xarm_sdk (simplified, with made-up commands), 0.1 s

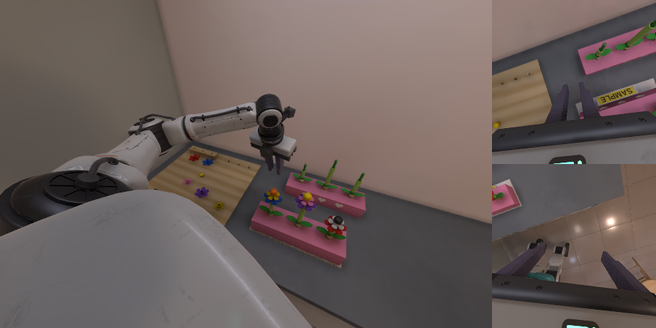R 366 -246 339, 0 0 -100, 0 -100 0, 128. L 498 363 142, 33 9 -94, 26 -96 0, 24. Base. Head 51 40. Camera 124 66 551, 48 60 -64, 78 -63 0
right.set_servo_cartesian([365.5, -246.0, 339.3, -179.9, 0.0, -0.1])
right.set_gripper_position(850)
left.set_servo_cartesian([497.7, 362.8, 142.4, -179.8, -19.8, 15.3])
left.set_gripper_position(159)
base.move(0.0, 0.0, 0.0)
head.move(51.1, 39.7)

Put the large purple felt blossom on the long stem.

right.set_servo_cartesian([365.5, -246.0, 339.3, -180.0, 0.0, -0.1])
left.set_servo_cartesian([458.3, 395.8, 133.4, -179.9, -18.7, 22.8])
